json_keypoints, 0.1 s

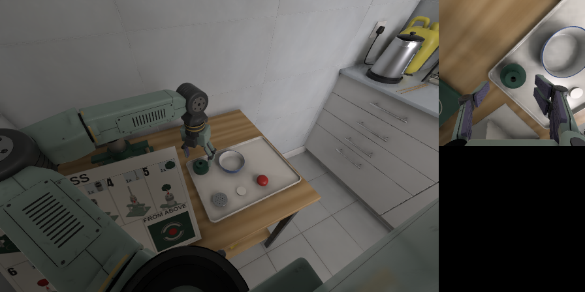R 631 -151 77, 0 1 -100, -70 -71 -1, 85. Base. Head -26 47. Camera 228 -36 575, 61 -31 -73, -45 -90 0
{"arm": {"points": [631.3, -152.0, 196.6, 668.2, -113.7, 76.9, 594.8, -188.4, 76.3]}, "base": [0.0, 0.0, 0.000], "head": [-0.462, 0.816]}

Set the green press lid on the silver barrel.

{"arm": {"points": [629.8, -154.1, 186.6, 666.8, -116.4, 66.8, 593.4, -191.0, 66.4]}, "base": [0.1, 0.0, 0.000], "head": [-0.459, 0.815]}
